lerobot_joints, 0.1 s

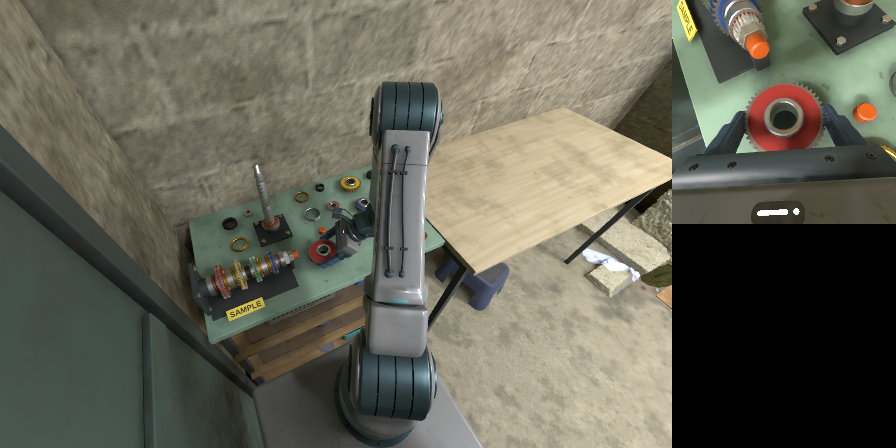R joints 29 45 -1 123 72 48 16, 471 -63 35, 27 65 -71, 92 -39 -1, 91. Torso joints 518. Camera -4 117 747, 59 -27 -76, -42 -91 0
{"j1.pos": 29.3, "j2.pos": 45.3, "j3.pos": -1.5, "j4.pos": 122.7, "j5.pos": 71.5, "j6.pos": 48.2, "j7.pos": 16.4, "grip.pos": 82, "t1.pos": 518.4}

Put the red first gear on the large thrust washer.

{"j1.pos": 27.1, "j2.pos": 38.8, "j3.pos": -2.1, "j4.pos": 123.0, "j5.pos": 68.2, "j6.pos": 50.5, "j7.pos": 24.0, "grip.pos": 73, "t1.pos": 519.0}
